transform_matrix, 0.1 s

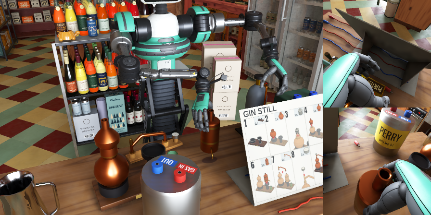R 495 60 190, 25 25 -94, 70 -71 0, 79, tips 15 2 126, 21 99 126, 4 94 126, -13 93 121, -28 95 107. L 505 338 316, 27 -62 -74, -70 -65 29, 60, tips 15 -9 124, 21 -84 126, 4 -84 126, -12 -84 122, -28 -86 109. Base. Camera 1425 -421 811, -85 24 -46, 29 96 -3
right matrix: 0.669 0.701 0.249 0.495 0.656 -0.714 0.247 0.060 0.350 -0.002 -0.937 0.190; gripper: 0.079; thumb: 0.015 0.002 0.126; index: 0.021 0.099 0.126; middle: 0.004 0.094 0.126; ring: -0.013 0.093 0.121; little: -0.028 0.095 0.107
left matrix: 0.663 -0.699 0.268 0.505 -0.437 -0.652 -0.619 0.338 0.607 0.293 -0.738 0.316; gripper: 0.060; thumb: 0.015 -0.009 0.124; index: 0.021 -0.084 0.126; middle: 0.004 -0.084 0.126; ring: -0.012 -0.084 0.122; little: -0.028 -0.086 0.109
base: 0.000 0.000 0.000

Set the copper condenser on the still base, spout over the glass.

right matrix: 0.558 0.804 0.207 0.502 0.752 -0.595 0.282 0.040 0.350 -0.002 -0.937 0.209; gripper: 0.065; thumb: 0.016 0.041 0.124; index: 0.020 0.076 0.129; middle: 0.005 0.077 0.124; ring: -0.013 0.094 0.121
left matrix: 0.663 -0.699 0.268 0.504 -0.437 -0.653 -0.618 0.338 0.607 0.293 -0.739 0.316
